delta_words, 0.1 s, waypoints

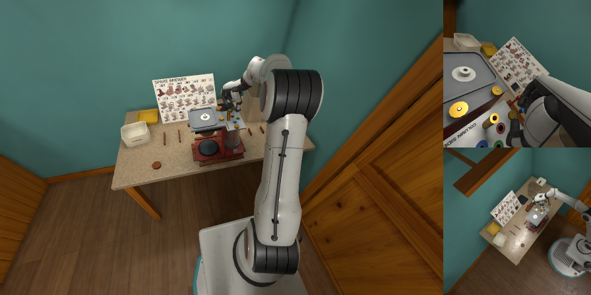R 50 571 766, -1 100 -1, -61 0 79, 21, tips 23 37 155, 24 96 156, 9 62 105, -14 57 94, -30 55 84. Base. Camera 827, 0 77 64, 100 0 0

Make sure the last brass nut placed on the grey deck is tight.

R left 22 up 41 near 15 open 1t500500500i500500500m500500499r500500500l500500500 B499500500
